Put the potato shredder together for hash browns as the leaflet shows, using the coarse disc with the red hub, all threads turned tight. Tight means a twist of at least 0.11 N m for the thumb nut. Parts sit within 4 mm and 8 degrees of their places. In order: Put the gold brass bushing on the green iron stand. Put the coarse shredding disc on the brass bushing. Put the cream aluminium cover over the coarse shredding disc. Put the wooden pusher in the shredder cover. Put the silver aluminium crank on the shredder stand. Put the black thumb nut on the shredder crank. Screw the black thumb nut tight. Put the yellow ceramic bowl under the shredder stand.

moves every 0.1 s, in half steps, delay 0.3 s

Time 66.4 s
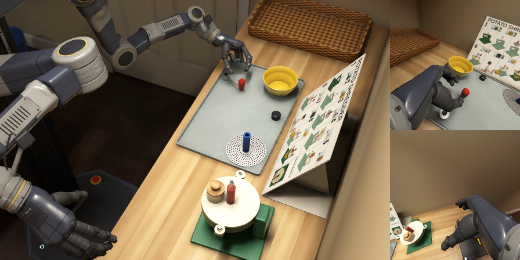C550 R453695357556574538556500417096t515488623i521606624m504606625r487607622l472604602e441662427 L533782551521562424404500473039t515480624i524426625m507427625r490460566l478461560e434750539

hold
L497498498
hold
L497498498
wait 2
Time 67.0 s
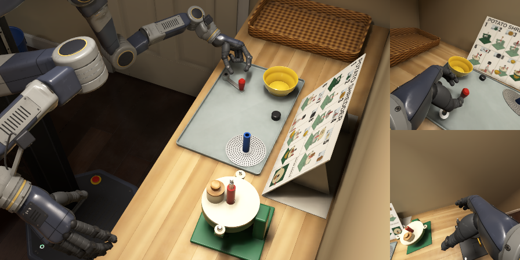C550 R453695357556574538556500417096t515488623i521606624m504606625r487607622l472604602e441662427 L533782550521562424404500473039t515480624i524426625m507427625r490460566l478461560e434750539

L501506491
L505514482
L505522470
L507526467t500496500i500504500m500504500
L505524470t500495500i500505500m500505500
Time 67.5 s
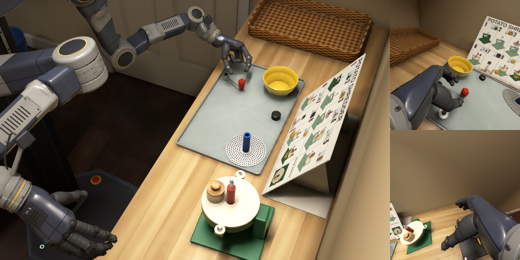C550 R453695358556574538556500417096t515488623i521606624m504606625r487607622l472604602e441662427 L534783549521562424404500473039t515480624i524426625m507427625r490460566l478461560e434751538

L504516476501502498500i500505500
L500508488t500496500i500505500m500505500
L499500497500500500500t500496500i500505500m500505500
Li500505500m500505500
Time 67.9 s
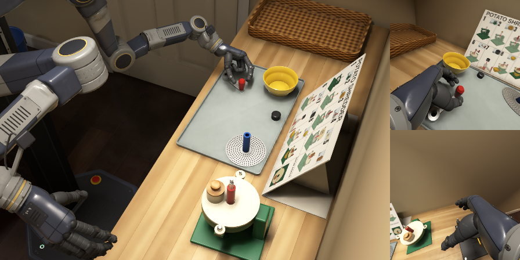C550 R453695357556574538556500417096t515488623i521606624m504606625r487607622l472604602e441662427 L535788543521562424404500474031t515476624i524430625m507430625r490460566l478461560e433751537

Lt500496500i500505500m500505500
Lt499496500i500505500m500505500
Lt499496500i500505500m500505500
Lt500495499i499503499m500502499
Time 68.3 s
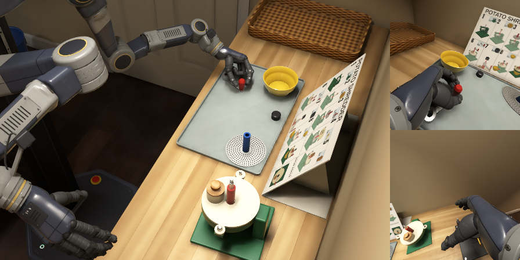C550 R453695358556574538556500417096t515488623i521606624m504606625r487607622l472604602e441662427 L536789542521562424403500474021t516472624i524436625m506436625r490460566l478461560e433751537

Lt502484495i498507497m499506497r500500498l501500498
Lt503474490i498511495m499510494r500500497
Lt503472489i498513495m499512494l501500497
L498496499i498515495m499513494r500500497l501500497
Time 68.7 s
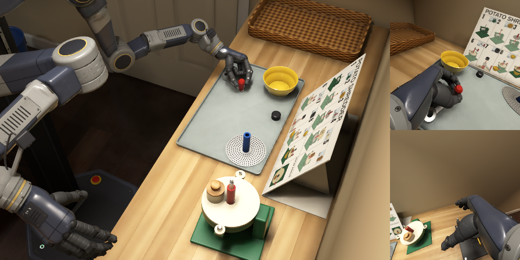C550 R453695357556574538556500417096t515488623i521606624m504606625r487607622l472604602e441662427 L536789542521562424403500474018t515471625i524439626m507439625r490460566l478461560e433751537

L498486499r500500497
L496470495r500500497l500500498
L491452477500504500500r500500497l500500498
L485438454500510500500
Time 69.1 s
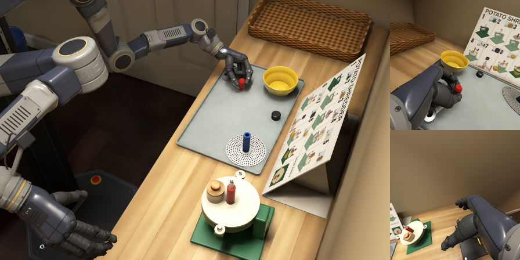C550 R453695358556574538556500417096t515488623i521606624m504606625r487607622l472604602e441662427 L536789542521562424403500474015t515469624i524439625m506439625r490460562l479461556e433751536

L478438431502514501500r500499497l500499498
L475444414502516501500
L472446408500518500500
L471446405500520500500r499499498l500499498
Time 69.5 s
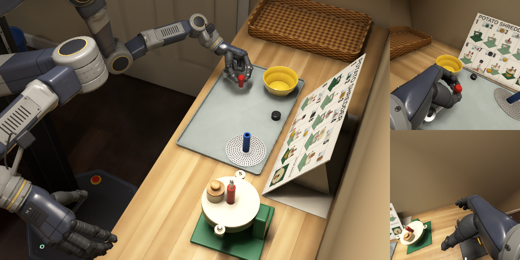C550 R453695358556574538556500417096t515488623i521606624m504606625r487607622l472604602e441662427 L534778535517562424402500478015t515469624i524439625m505439625r490460559l479461554e429752534

L470448407502520501500
L472448408502518501500
L473448406500518500500r500498499l500499499
L476448405500518500500
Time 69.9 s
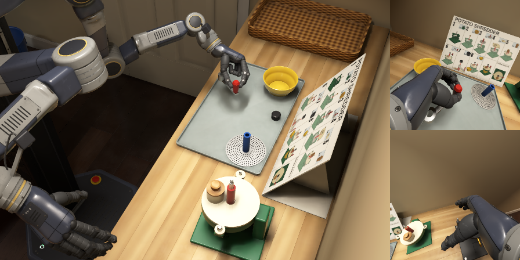C550 R453695357556574538556500417096t515488623i521606624m504606625r487607622l472604602e441662427 L528767514506563423400500492015t515469624i524439625m505439625r490459557l478459552e425753531

L476450405502520501500
L477450404502520501500
L481454401502520501500
L482456400500520500500e542492508
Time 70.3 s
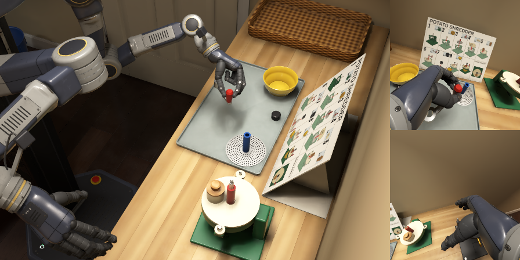C550 R453695357556574538556500417096t515488623i521606624m504606625r487607622l472604602e441662427 L522756494495564423400499505015t515469624i524439625m505439625r490457556l478458551e426753530

L485458399501520498500e549490508
L487460399503518499500
L488462397502518501500
L491464396500520500500
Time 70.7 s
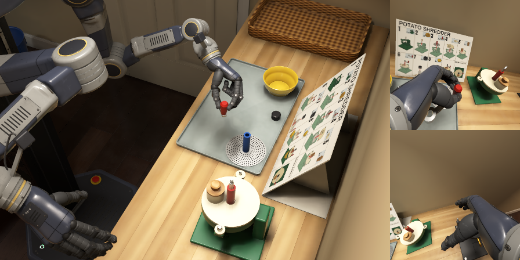C550 R453695357556574538556500417096t515488623i521606624m504606625r487607622l472604602e441662427 L517746472484565426402498520015t515469624i524439625m505439625r490457556l478458550e435751531

L495468394501520498500
L498468394503520499500
L498472394502520501500
L501474393500518500500
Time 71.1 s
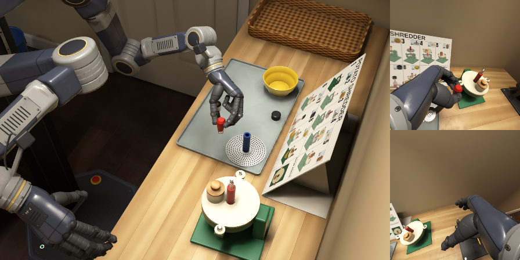C550 R453695357556574538556500417096t515488623i521606624m504606625r487607622l472604602e441662427 L515739449473566430406498535015t515469624i524439625m505439625r490457556l478458550e450746528

L503476392501518498500
L503476392501518498500
L503476392501520498500
L505476393501520498500
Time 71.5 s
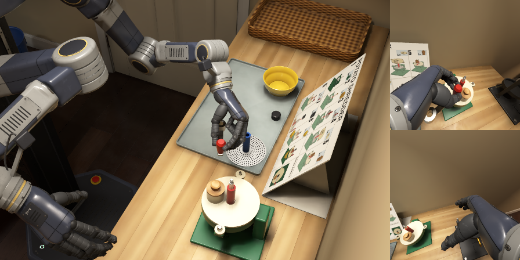C550 R453695357556574538556500417096t515488623i521606624m504606625r487607622l472604602e441662427 L515733425462567436413497548015t515469624i524439625m505439625r490457556l478458550e465736518

L505478401501516498500
L504482414501514498500
L501492443500510500500
L501504472500504500500
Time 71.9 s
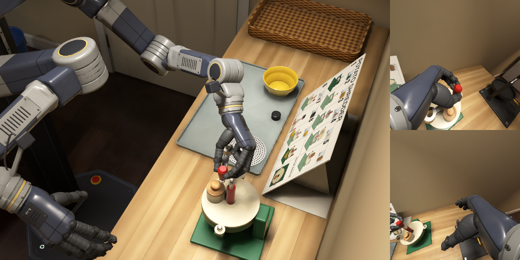C550 R453695357556574538556500417096t515488623i521606624m504606625r487607622l472604602e441662427 L516729402453568444421496561015t515469624i524439625m505439625r490457556l478458550e474722502

L502508494
hold
hold
L499498502
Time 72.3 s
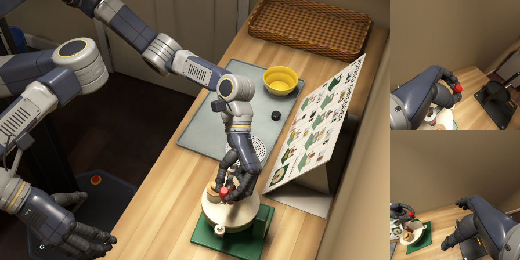C550 R453695357556574538556501417096t515488623i521606624m504606625r487607622l472604602e441662427 L516728391450569448425495566015t515469624i524439625m505439625r490457556l478458550e475715494

hold
hold
Lt502474490i497516494m501512495
hold
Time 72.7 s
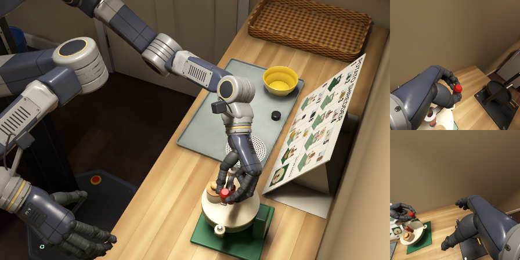C550 R453695357556574538556500417096t515488623i521606624m504606625r487607622l472604602e441662427 L516728391450569447425496566015t515469624i524439625m505439625r490457556l478458550e475715494

L498498506
hold
hold
hold
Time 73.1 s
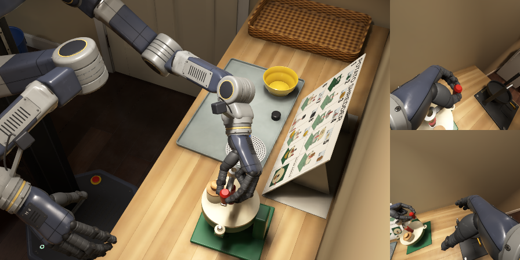C550 R453695357556574538556501417096t515488623i521606624m504606625r487607622l472604602e441662427 L516728391450569447425496566015t514469624i523439625m507439625r490457556l478458550e475715494

L495506504496498499500
L493516503493496500500e494518513
L495522504494498501500
L498520503
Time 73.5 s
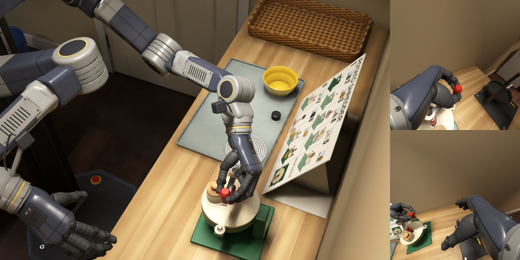C550 R453695357556574538556501417096t515488623i521606624m504606625r487607622l472604602e441662427 L516728391450569447425496566015t514469624i523439625m507439625r490457556l478458550e475716495

L498520503497500501500
L496516502
hold
Lt504473489i498515494
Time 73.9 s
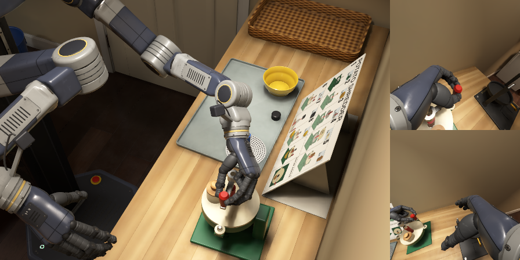C550 R453695357556574538556500417096t515488623i521606624m504606625r487607622l472604602e441662427 L516733391450566444424498565015t514469624i523439625m507439625r490457556l478458550e473719497

hold
hold
L499500502502498501500
L499500502502496501500
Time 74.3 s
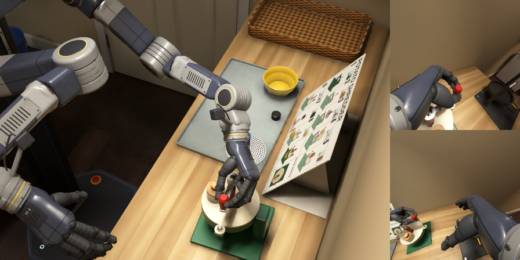C550 R453695357556574538556501417096t515488623i521606624m504606625r487607622l472604602e441662427 L516735391450566443424499565015t514469624i524439625m507439625r490457556l478458550e473720497

L497502501502496501500
L498506503
L498508503
L498510503
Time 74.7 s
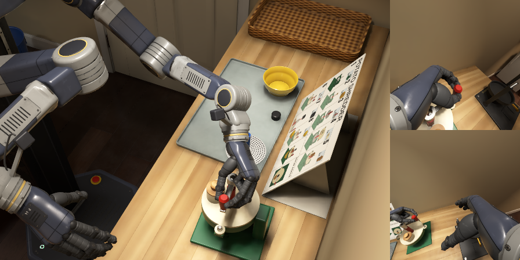C550 R453695357556574538556501417096t515488623i521606624m504606625r487607622l472604602e441662427 L516735391451566443423498564015t514469624i524440625m507439625r490457556l478458550e473720497

hold
Lt505473489m498513494
hold
hold
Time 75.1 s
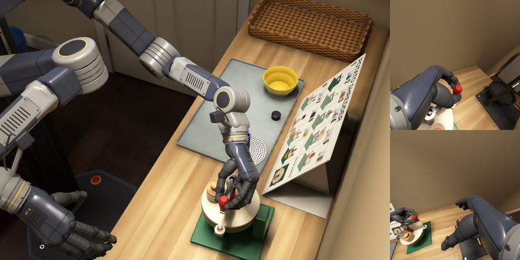C550 R453695357556574538556501417096t515488623i521606624m504606625r487607622l472604602e441662427 L516738391451566443423497563015t514469624i524440625m507439625r490457556l478458550e472721497

L499504502
L499512502
L498516503499500502500
L498516503t504480493i498511496m500510496
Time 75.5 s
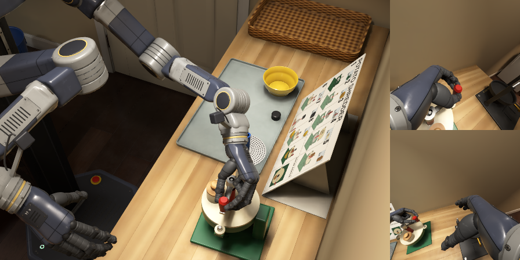C550 R453695357556574538556501417096t515488623i521606624m504606625r487607622l472604602e441662427 L516738391451566443423497563015t515469624i524439625m506439625r490457556l478458550e472721497

Lt501493498i499504499m500504499
L496502502t500501500i500499500m500499500
Lt500502500i500498500m500498500
Lt500503500i500497500m500497500
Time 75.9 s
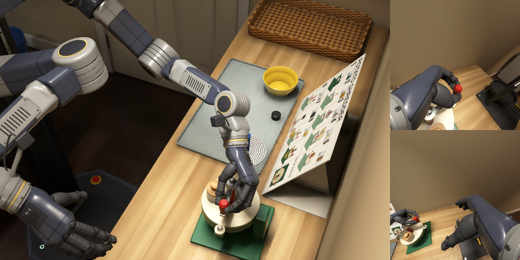C550 R453695357556574538556501417096t515488623i521606624m504606625r487607622l472604602e441662427 L516741391451566443423497563015t515469624i524439625m506439625r490457556l478458550e471722497

Lt500503500i500496500m500496500
Lt500508500i500491500m500491500r500502504l500502504
Lt500506500l501503504
Lm500495500r500502507l500501504
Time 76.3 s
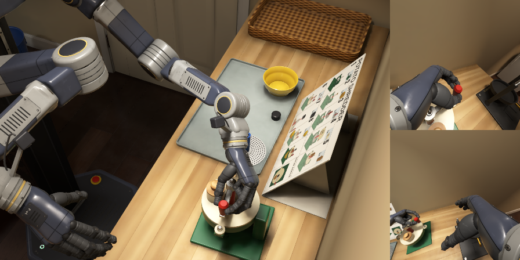C550 R453695357556574538556501417096t515488623i521606624m504606625r487607622l472604602e441662427 L516741391451566443423497563022t515472624i524436625m506436625r490457556l478458550e471722497

Lr500500504l500500502
Lr500500502l500500502
Lr500500502
Lr500500502l501500502
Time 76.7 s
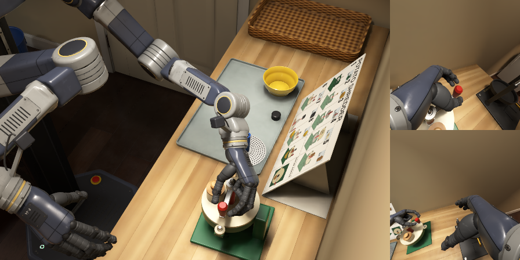C550 R453695357556574538556501417096t515488623i521606624m504606625r487607622l472604602e441662427 L516741391451566443423497563036t514478624i524428625m506428625r490459561l478460555e471722497

hold
Lr500500502l500500502
L499498504l500500502
L505492510
L515484521r500501501
L529474540l501501501
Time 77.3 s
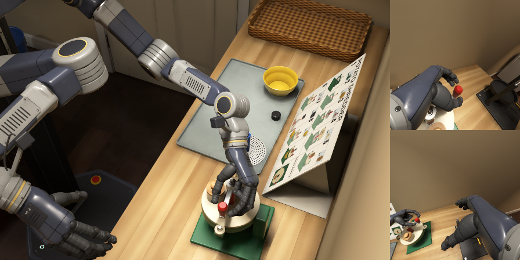C550 R453695357556574538556501417096t515488623i521606624m504606625r487607622l472604602e441662427 L516741391451566443423497563036t514479624i524428625m506428625r490459565l478460558e471722497

L539470557501498498500t501502500i500498500m500498500
L544476572507490497500
L542490582511482498500
L535510592515474495500
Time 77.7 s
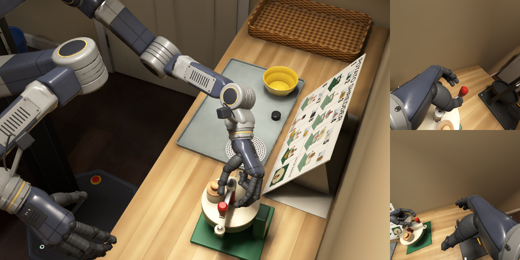C550 R453695357556574538556501417096t515488623i521606624m504606625r487607622l472604602e441662427 L522737399451566443422497563037t515479624i524427625m506427625r490460566l479461560e474721500

L530526596519466493500e488536562
L528532597522464493500
L526534596523464491500
L527536594522462493500
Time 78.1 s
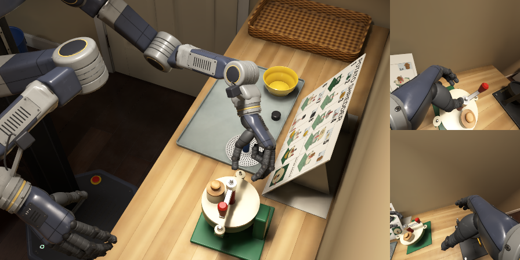C550 R453695357556574538556501417096t515488623i521606624m504606625r487607622l472604602e441662427 L531739418465574442411494546040t515481624i524426625m506426626r490460566l479461560e473727512

L530536593523462494500
L530536593524462496500
L529536595524464496500
L529536595523464498500e490510522
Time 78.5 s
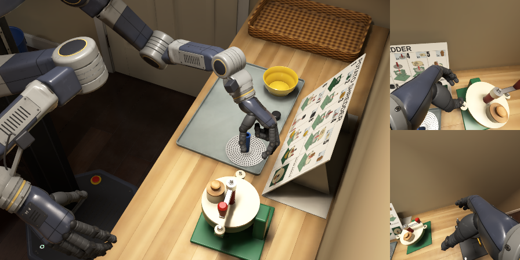C550 R453695357556574538556500417096t515488623i521606624m504606625r487607622l472604602e441662427 L539747439485584448402494518040t515481624i524426625m506426626r490460566l479461560e468734521

L530536593523462501500e495504518
L531536592523462501500e500500512
L531536592524464504500
L531536595523464505500
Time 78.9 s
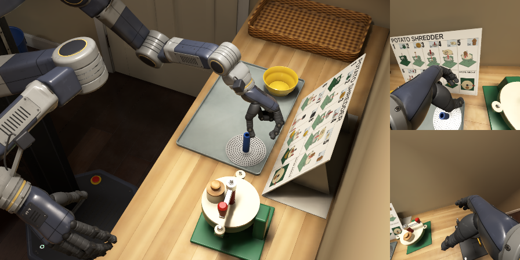C550 R453695357556574538556501417096t515488623i521606624m504606625r487607622l472604602e441662427 L546755460499592461401494489040t515481624i524426625m506426626r490460566l479461560e465737526

L533534593522462507500
L533534593522462507500
L533534593523462508500
L533536593523462508500
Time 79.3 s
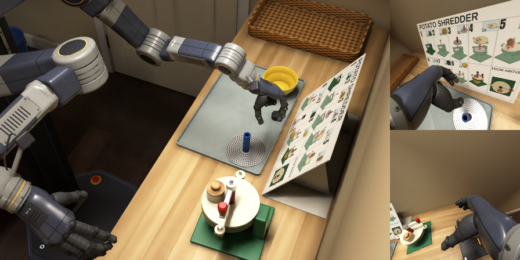C550 R453695357556574538556500417096t515488623i521606624m504606625r487607622l472604602e441662427 L554763481504597477408495461040t515481624i524426625m506426626r490460566l479461560e466736528

L531538587522464507500
L523548570517472506500e528472494
L516556549511480505500
L507548526506490502500
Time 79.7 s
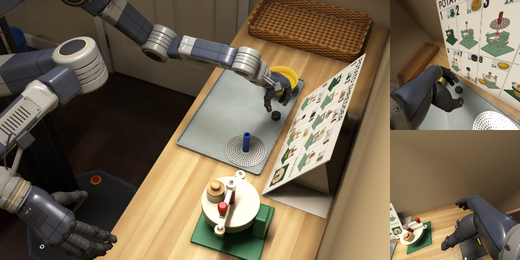C550 R453695357556574538556500417096t515488623i521606624m504606625r487607622l472604602e441662427 L561772502502600494423498436040t515481624i524426625m506426626r490460566l479461560e471731527

L500532507
L497516501501500498500
hold
hold
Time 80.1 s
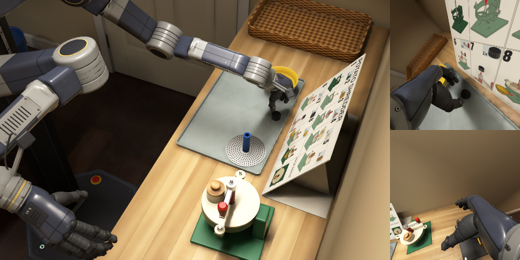C550 R453695357556574538556500417096t515488623i521606624m504606625r487607622l472604602e441662427 L564782509500600500429500429040t515481624i524426625m506426626r490460566l479461560e473729526

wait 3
L497498498
hold
L497498498
hold
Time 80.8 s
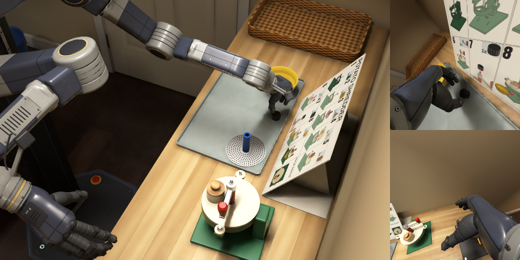C550 R453695357556574538556500417096t515488623i521606624m504606625r487607622l472604602e441662427 L564783508500600500429500429040t515481624i524426625m506426626r490460566l479461560e473729525

hold
L497508501
L496522502
L494536501
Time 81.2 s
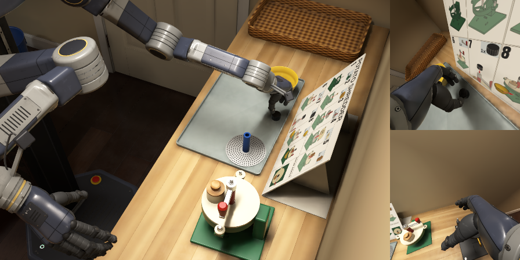C550 R453695357556574538556500417096t515488623i521606624m504606625r487607622l472604602e441662427 L563783508500600500429500429040t515481624i524426625m506426626r490460566l479461560e473729525

L494542501500498500500t500496500i500505500m500505500
L496536502t500495500
L497524501i500505500m500505500
L497512501t500496500i500506500m500506500
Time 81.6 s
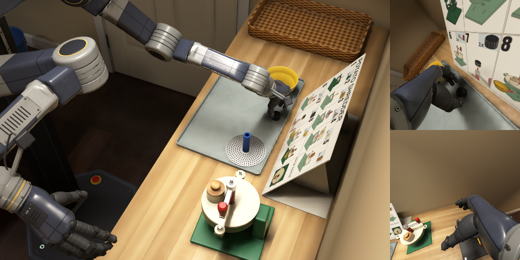C550 R453695357556574538556500417096t515488623i521606624m504606625r487607622l472604602e441662427 L563790508500600500430500429039t515480624i524427625m506427626r490460566l479461560e473729524

L497502501500502500500t500496500i500505500m500506500
Li500506500m500506500
L497498501500500500500t499501500i500506500m500501500
Lt500499500i500501500m500502499
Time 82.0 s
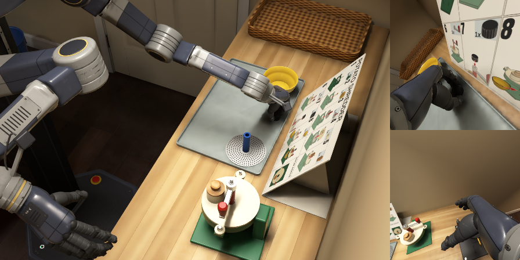C550 R453695357556574538556500417096t515488623i521606624m504606625r487607622l472604602e441662427 L563794508500600500430500429026t516475624i524434626m506434626r490460566l479461560e473729523

Lt500494499i499502499m500503499r500500499l500500499
Lt501488498i499502499m500505498r500500497l500500497
Lt501490498i499503499l501500497
L497496501t501490498i499504499m500505498r500500497
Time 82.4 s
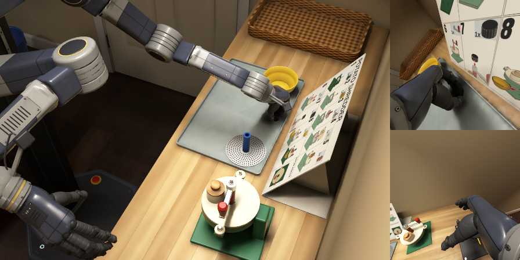C550 R453695357556574538556500417096t515488623i521606624m504606625r487607622l472604602e441662427 L563794508500600500430500429025t515476625i524436626m506436626r490460566l479461560e473729523

L497486501r500500497l501499497
L497472498r500500497
L491450485500502500500i500505499r500500497
L483434467500504500500m500506498r500500497l500500498
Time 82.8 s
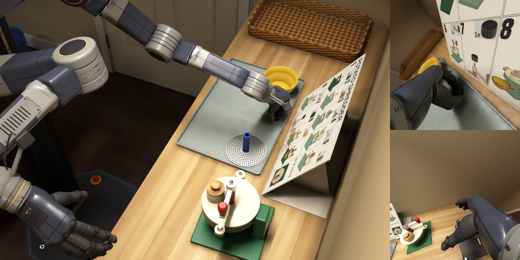C550 R453695357556574538556500417096t515488623i521606624m504606625r487607622l472604602e441662427 L563793508500600500430500429023t515474624i523436626m507436626r490460563l479461556e473729523

L473430446500508500500t501489497l500500498
L468432429500510500500t501488497i499505498r500499497l500500498
L465432422500512500500i499506498m499507498l500499498e506494483
L465432422499512502500t501488497
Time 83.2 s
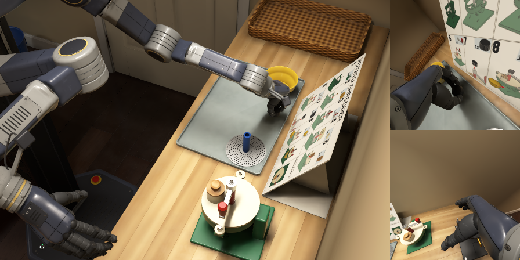C550 R453695358556574538556500417096t515488623i521606624m504606625r487607622l472604602e441662427 L560781502500600500428500431023t515474624i524437626m507436626r490460559l479460553e472730524

L467434423499512502500r499499499
L468434422500512500500l500499499
L464436419500512500500
L463438418499512502500r500498499
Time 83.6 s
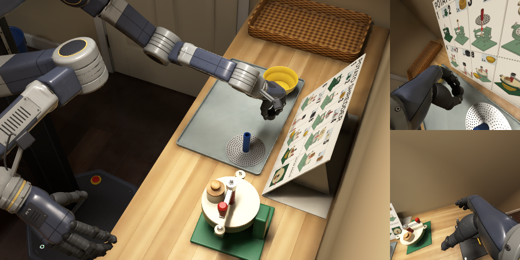C550 R453695357556574538556501417096t515488623i521606624m504606625r487607622l472604602e441662427 L553766485500600500422500438022t515474624i524437625m506436626r490459557l479459551e472729519

L463442418499514502500
L464446417500514500500
L462450415500514500500e509466453
L461454413497512501500e508464451
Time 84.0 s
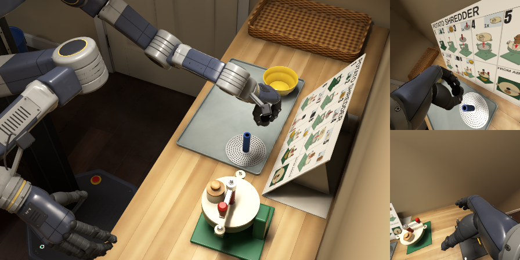C550 R453695357556574538556500417096t515488623i521606624m504606625r487607622l472604602e441662427 L545753467500600500416499446022t515474624i524437625m506436626r490458556l478458551e474725511

L460458412497512501500
L459462409500514500500
L460466407500516500500
L458472408499516502500
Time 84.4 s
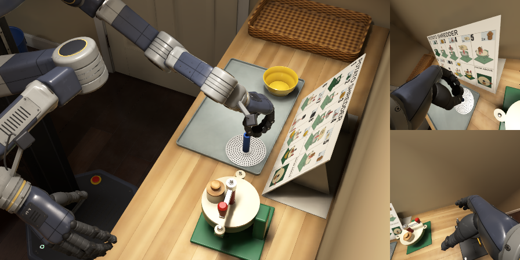C550 R453695357556574538556501417096t515488623i521606624m504606625r487607622l472604602e441662427 L537744447499600499411499454022t515474624i524437625m506436626r490457556l478458551e476718500

L458476408497514501500
L459476406498514499500
L460478414498514499500
L466480428498512499500
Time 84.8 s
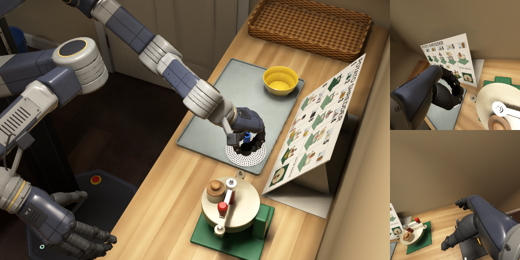C550 R453695357556574538556500417096t515488623i521606624m504606625r487607622l472604602e441662427 L529737426499600499407498464022t515474624i524437625m506436626r490457556l478458551e473710486

L478494453500508500500
L488506478
L494506494
hold
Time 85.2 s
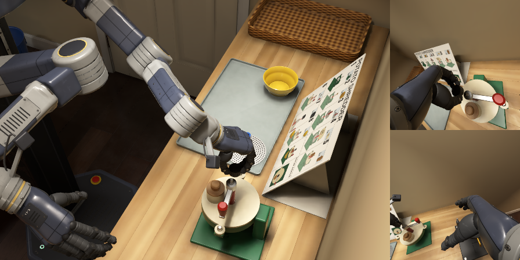C550 R453695357556574538556501417096t515488623i521606624m504606625r487607622l472604602e441662427 L522734410499600499404499473022t515474624i524437625m506436626r490457556l478458551e467702475

hold
hold
hold
hold
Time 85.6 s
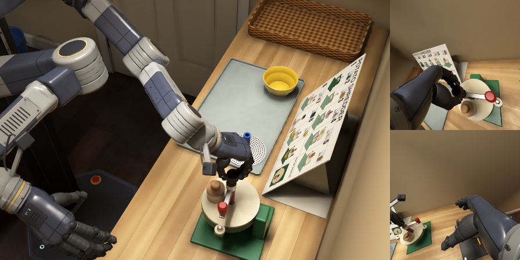C550 R453695357556574538556501417096t515488623i521606624m504606625r487607622l472604602e441662427 L521735409499600499404499473022t515474624i524437625m506436626r490457556l478458551e467701474

hold
L500500507
hold
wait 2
L495504504501500498500
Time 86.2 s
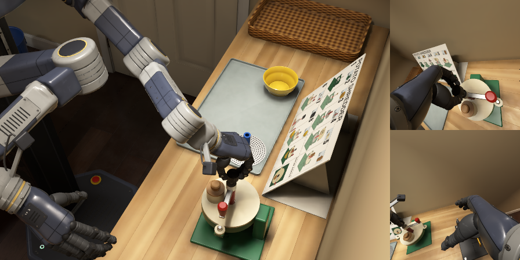C550 R453695357556574538556501417096t515488623i521606624m504606625r487607622l472604602e441662427 L522735409499600499404499473022t515474624i524437625m506436626r490457556l478458551e467702475

L494510506
L495514504501500498500
L498514503
L497512501
L497510501500508500500
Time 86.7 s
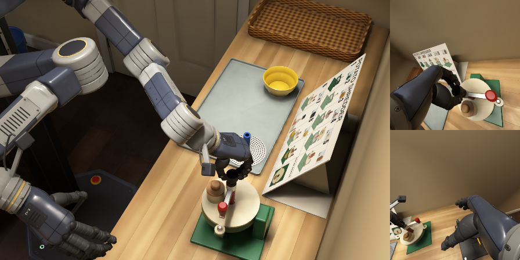C550 R453695357556574538556501417096t515488623i521606624m504606625r487607622l472604602e441662427 L521737410500600499404500473022t515474624i524437625m506436626r490457556l478458551e466703475

L497504501500540500500e516532537
L498500503500576500500
L498500503500598500500
L498500503499606502500e529542576
